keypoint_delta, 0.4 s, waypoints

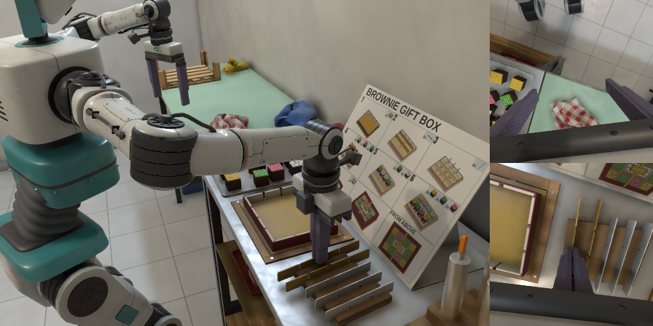R 109 587 692, 0 100 0, 44 0 -90, 1. L -260 424 1273, 0 100 0, -72 0 69, 128. Base. Camera 620, -4 47 88, 100 8 0

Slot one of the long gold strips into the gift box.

R498461511502501495499501503
